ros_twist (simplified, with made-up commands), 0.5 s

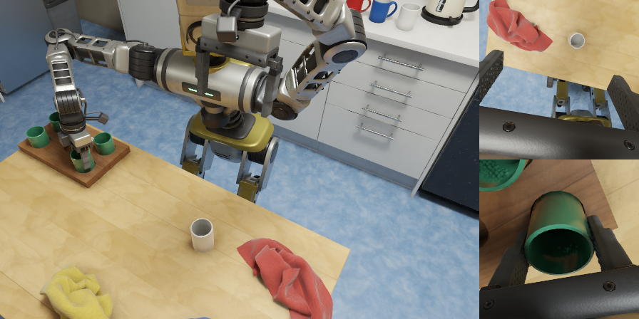R 301 -333 864, 11 -5 -99, 42 91 0, 58. L 383 219 1322, 21 -2 -98, -9 -100 0, 110. Base. Camera 832 422 1691, -64 -27 -72, -40 92 1

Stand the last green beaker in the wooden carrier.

right_twist: {linear: {x: 0.001, y: 0.000, z: -0.019}, angular: {x: 0.00, y: 0.00, z: 0.00}}
right_gripper: {position: 0.053}
left_twist: {linear: {x: 0.000, y: 0.000, z: 0.000}, angular: {x: 0.00, y: 0.00, z: 0.00}}
left_gripper: {position: 0.110}
cmd_vel: {linear: {x: 0.000, y: 0.000}, angular: {z: 0.000}}
